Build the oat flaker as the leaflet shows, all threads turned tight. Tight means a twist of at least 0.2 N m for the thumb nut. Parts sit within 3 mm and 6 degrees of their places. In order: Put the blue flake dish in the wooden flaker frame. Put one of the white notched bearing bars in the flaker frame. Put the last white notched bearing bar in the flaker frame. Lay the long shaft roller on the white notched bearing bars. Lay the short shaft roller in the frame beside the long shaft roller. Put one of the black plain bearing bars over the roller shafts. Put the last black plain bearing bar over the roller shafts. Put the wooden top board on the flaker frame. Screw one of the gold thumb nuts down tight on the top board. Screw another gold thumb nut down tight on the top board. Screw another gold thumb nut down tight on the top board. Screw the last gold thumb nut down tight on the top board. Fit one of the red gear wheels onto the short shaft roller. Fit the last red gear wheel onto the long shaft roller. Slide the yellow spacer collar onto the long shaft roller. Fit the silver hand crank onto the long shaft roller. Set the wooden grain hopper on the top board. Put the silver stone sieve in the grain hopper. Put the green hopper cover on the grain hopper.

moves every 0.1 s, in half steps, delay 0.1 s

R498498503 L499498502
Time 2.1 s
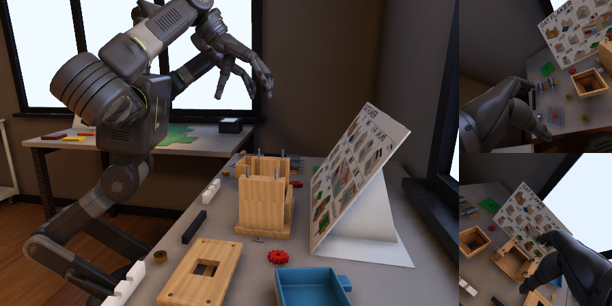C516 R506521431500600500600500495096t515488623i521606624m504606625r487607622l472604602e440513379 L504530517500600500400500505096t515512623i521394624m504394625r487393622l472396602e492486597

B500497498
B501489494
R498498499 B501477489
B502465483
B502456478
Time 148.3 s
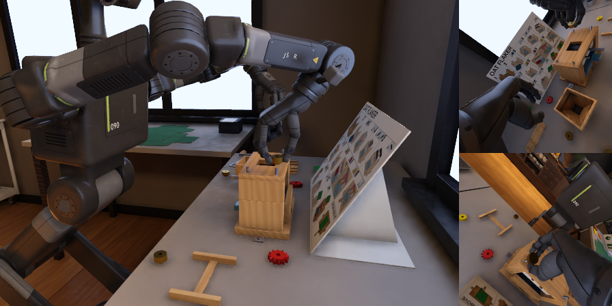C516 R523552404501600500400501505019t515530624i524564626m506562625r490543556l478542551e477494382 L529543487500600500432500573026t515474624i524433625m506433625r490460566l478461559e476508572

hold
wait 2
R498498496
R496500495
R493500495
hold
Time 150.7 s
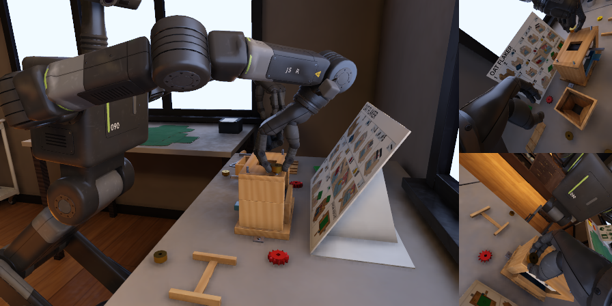C516 R523557404500600500405500530018t515530624i524563625m507561625r490543556l478542551e477500376 L529543487500600500432500573026t515474624i524433625m506433625r490460566l478461559e476508572

R499500497500612500500t502511497i498491497m500497499e465514400
R499500497500620500500e452522384
R499500497500622500500t503514496i498490497m499496498
R501498496501622498500t503516496
R499500497501618498500t503516495i498489496m500495498
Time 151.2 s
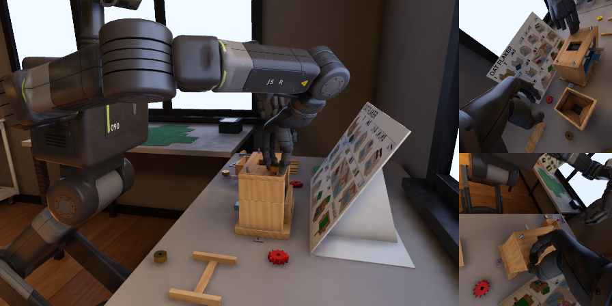C516 R524557404499600500477500597018t515529624i523563625m506561624r490543556l478542551e464502348 L529543487500600500432500573026t515474624i524433625m506433625r490460566l478461559e476508572

R499500497501618498500t502516495
R499500497501612498500e437438461
R499498497501600498500
R499498497501590498500
R498498499501576498500e479400541
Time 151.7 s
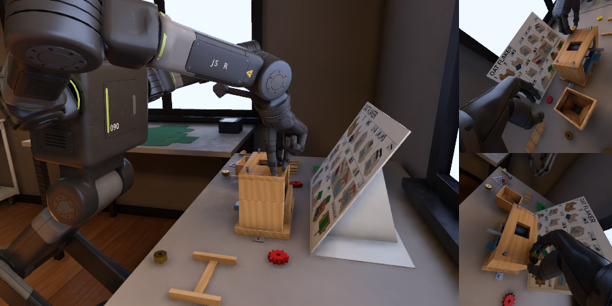C516 R523557403500600500565500576018t515529624i523563625m507561624r490543556l478542551e449486340 L529543487500600500432500573026t515474624i524433625m506433625r490460566l478461559e476508572

R498498499500560500500t502511497i499492498m500499500
R498498499500550500500
R499498497500546500500
R499498497500544500500t502513497i499491498m500498499e499442568
R497500498500546500500t502512497e501466547
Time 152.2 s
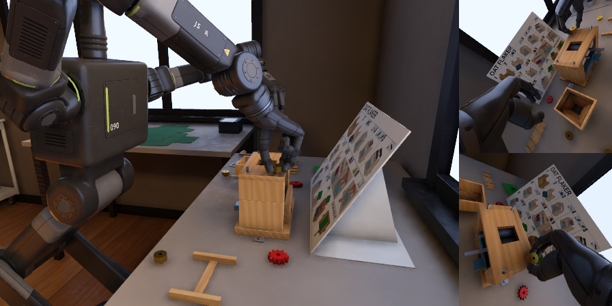C516 R523557403500600500592500539019t515529624i524563625m507561625r490543556l478542551e447465357 L529543487500600500432500573026t515474624i524433625m506433625r490460566l478461559e476508572

R497500498502552501500t502513497m499497499e505480535
R498500496500558500500t503515496i498490497m499496499e508490523
R498500499500560500500t503516495i498489496m499495498e515510506
R498500499500566500500e525526495
R498500499500586500500e542544495
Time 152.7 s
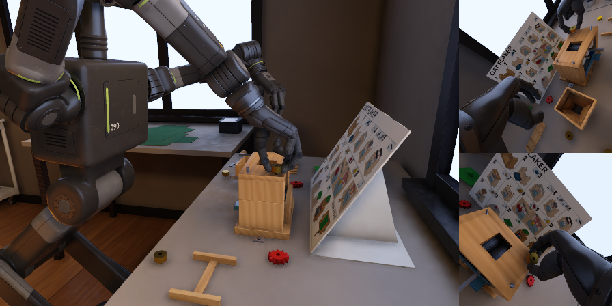C516 R523557403500600500599500490018t514529624i524562625m506561624r490543556l478542551e450464361 L529543487500600500432500573026t515474624i524433625m506433625r490460566l478461559e476508572

R498500499500608500500t504517495m500496499e561556510
R498498499500618500500e567552534
R497498501500622500500e573568538
R497500501500622500500e569574541
R496500499500620500500
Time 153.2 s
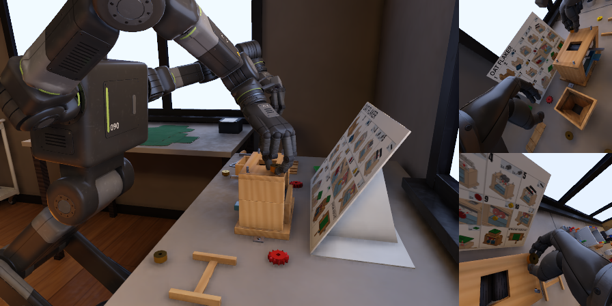C516 R523557403500600500543500410018t513529624i524562625m506561625r490543556l478542551e467480368 L529543487500600500432500573026t515474624i524433625m506433625r490460566l478461559e476508572

R497500501500620500500e545534572
R497500501502624501500
R499498502502622501500e533540557
R499500502502616501500t506517495
R499500502500594500500e518524541
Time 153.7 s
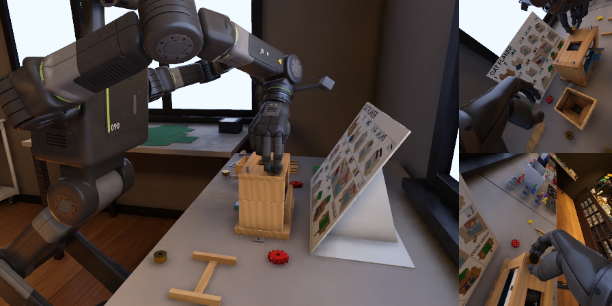C516 R523557404500600499443499418018t513529624i524562625m506561625r490543556l478542551e476490382 L529543487500600500432500573026t515474624i524433625m506433625r490460566l478461559e476508572

R497500501502570501500e503484558
R500498500503542499500e497470557
R500498500502520497500
Rt505516496
Rt504515496m500497498
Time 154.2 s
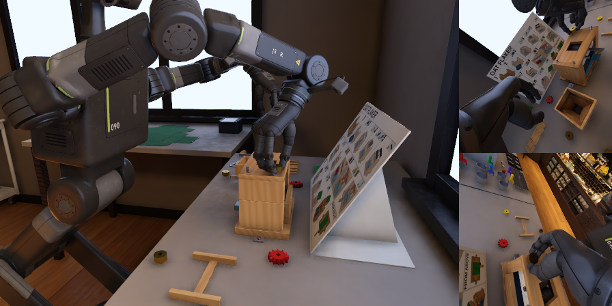C516 R523557404500600500418500443018t515529624i525563625m506561625r490543556l478542551e476487391 L529543487500600500432500573026t515474624i524433625m506433625r490460566l478461559e476508572

Rt504514496i497489497m500497499
R499496497500498500500t503508498i498494498m500499499
R501492496500490500500t501502499i500498499m500499500
R502488497500478500500t500499500i501500500m500501500e497498493
R501488496500454500500t500499500i501501500m500501500e496496478
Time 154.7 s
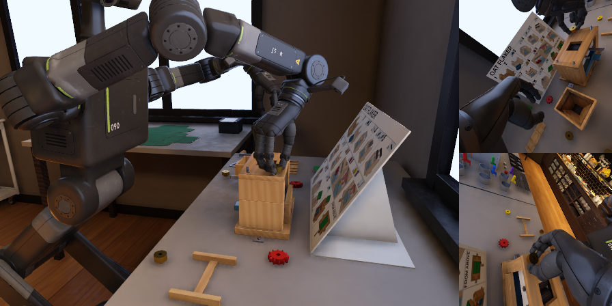C516 R523557404499600500423500437021t515529624i525565625m506563625r490543556l478542551e476486390 L529543487500600500432500573026t515474624i524433625m506433625r490460566l478461559e476508572

R499492497500428500500t500498500i500501500m500501500e491496460
R498496499501402498500t500497500i500502500m500501500e483480454
R498498499501384498500t500496500i500503500m500502499
R498496499500376500500t500497500m500502499
R497498501500378500500t500499500m500502500e465478427
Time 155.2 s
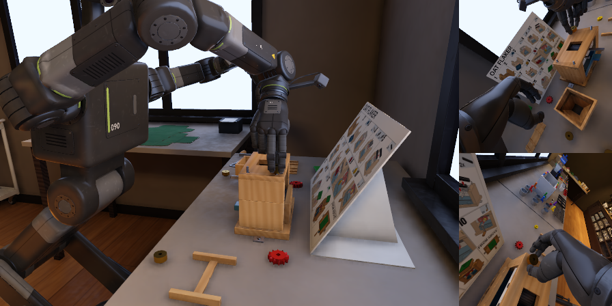C516 R523556404500600500498500400028t515524624i525567625m506566625r490543556l478542551e470480378 L529543487500600500432500573026t515474624i524433625m506433625r490460566l478461559e476508572

R496498499500376500500i500501500m500502500r500499502l500499502e465504403
R497500498500378500500i499501500m500502500r500498504
R498500496500378500500r500499503l500498505
R498498499501378498500m501501500r500499506
R497496501501380498500l500500502
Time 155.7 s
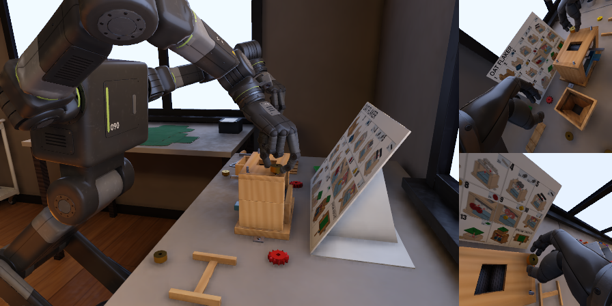C516 R523556404499600500588501453030t515524624i524569625m506568625r490541560l478540556e459483352 L529543487500600500432500573026t515474624i524433625m506433625r490460566l478461559e476508572

R497498498500384500500r500500504l501500502e443534417
R498500496500400500500r500500502
R499500497503412499500r500500502l500500502
R499498497503422499500l500500502
R499498497501424498500r500499501
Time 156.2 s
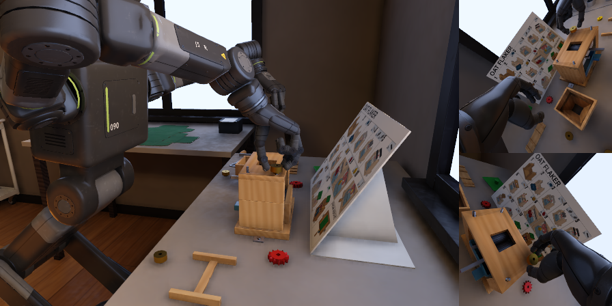C516 R523556404499600500592500538030t515524624i524569625m507568625r490541565l478540558e449492337 L529543487500600500432500573026t515474624i524433625m506433625r490460566l478461559e476508572

R497498498500424500500r500499501e499534487
R497498498500424500500
R498498499500420500500
R498498499500414500500e535556512
R498500499500406500500
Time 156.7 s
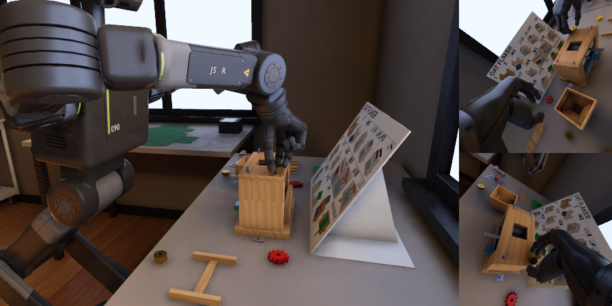C516 R523556404499600500546501589030t515524624i524569625m507568625r490540566l478540559e452504336 L529543487500600500432500573026t515474624i524433625m506433625r490460566l478461559e476509572

R498498499501396498500e557536547
R497500501501384498500 Le503500499
R499498502501376498500
R499502502500374500500
R500498500498376499500e571498615
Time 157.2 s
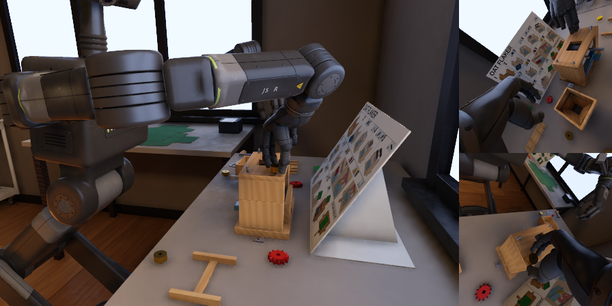C516 R523556404500600501448499585030t515524624i524569625m507568625r490540566l478540559e470512354 L529543487500600500432500573026t515474624i524433625m506433625r490460566l478461559e476509572

R497498498497380501500
R496498499497396501500e537462601
R496500499498414499500e521436585
R499496494497424498500e508430576
R499498494497428498500e505444569
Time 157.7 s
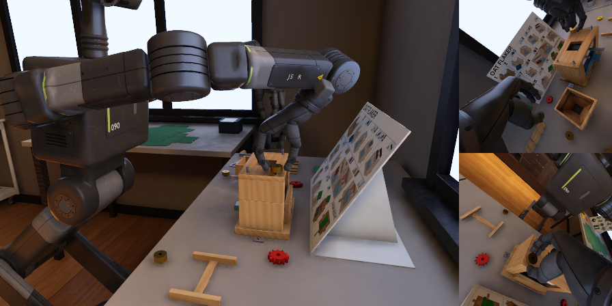C516 R523556404499600501401499515030t515524624i524569625m507568625r490540566l478540559e478501378 L529543487500600500432500573026t515474624i524433625m506433625r490460566l478461559e476508572

R499500497498430499500e503462556
R498498499500448500500
R497498498500476500500
hold
hold
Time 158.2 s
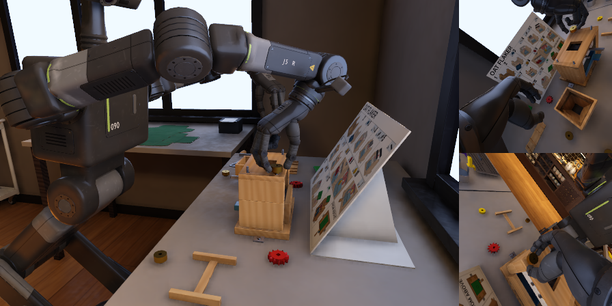C516 R523556404500600500402500479030t515524624i524569625m507568625r490540566l478540559e478496384 L529543487500600500432500573026t515474624i524433625m506433625r490460566l478461559e476508572

R497498501500500500500
Rt500503500i500496500m500498500
R497500501500506500500t500505500i500495500m500496500
R496500499499518497500i500495500
R497500498499538497500t500504500i500499499m500496500e502516480
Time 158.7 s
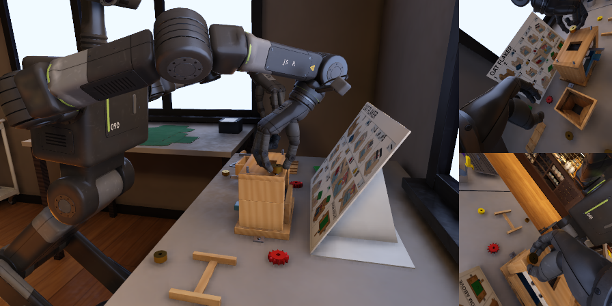C516 R523557404500600500401500485023t515528624i524565626m507566625r490540566l478540559e478496384 L529543487500600500432500573026t515474624i524433625m506433625r490460566l478461559e476508572

R497498498501560498500t500504500i500500499m500501500e500528461
R497500498502590501500t501503499i499496499m500499499
R498500496500610500500t502509498i499493499m500496499r500500497l500500498
R497498498500622500500t503514496i498490498m499493498e465518396
R495498497501624498500t503515495r500500497l501500497
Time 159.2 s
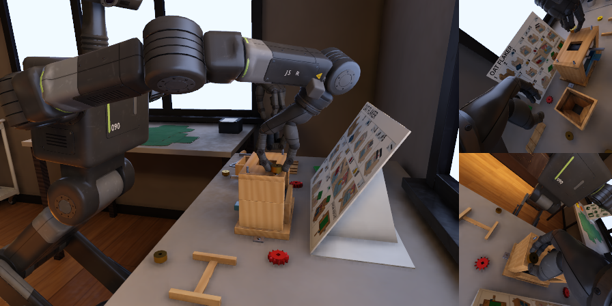C516 R523557404500600499420501559019t514530624i524564625m506563625r490540564l478540558e474501367 L529543487500600500432500573026t515474624i524433625m506433625r490460566l478461559e476509572

R495498497503626499500t503517495i498490497m499494498r500500497e433510378
R497498498501624498500m500494498r500500497l501501498
R496498499501624498500t505516495i499490497r500500497l500501498e423474410
R496498499501620498500r500500497l500500498
R496498499502610497500l500500498e432438458
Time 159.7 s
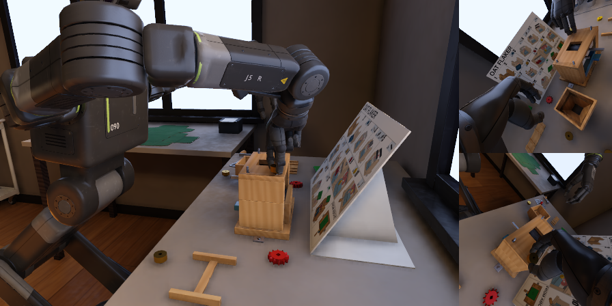C516 R523557403499600499517501599018t513530624i524563625m506563625r490540560l479540554e457498342 L529543487500600500432500573026t515474624i524433625m506433625r490460566l478461559e476509572

R496498499502600497500r500501497l500501498
R494496501501584498500e464412514
R496498502501564498500
R496498502498548499500r499501499l500501498
R496498502498542499500e493418559
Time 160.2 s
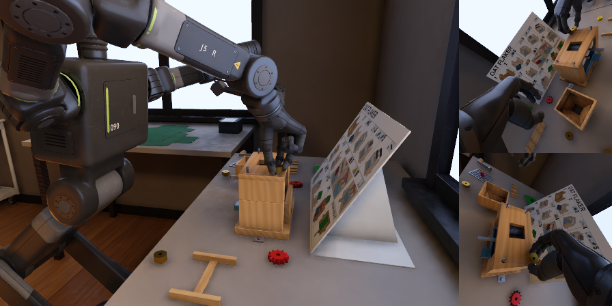C516 R523557403500600500575500566018t513530624i524563625m506562625r490541557l478542552e448478344 L529543487500600500432500573026t515474624i524433625m506433625r490460566l478461559e476509572

R496498502498542499500
R497496501498542499500t505517495r500502499e497424578
R496496499500542500500e497452557
R497498501500544500500e501472537
R497498501498544499500e503480534
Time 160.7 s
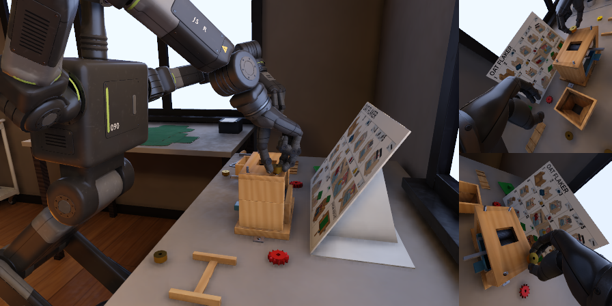C516 R523557404499600501594500533018t513530624i524563625m506562625r490543556l478542551e447463359 L529543487500600500432500573026t515474624i524433625m506433625r490460566l478461559e476509572

R497496501498544499500e506484531
R497496501498544499500e509496516
R497498501498550499500e515510503
R499498502498574499500e531532497
R499498502500600500500e552552499
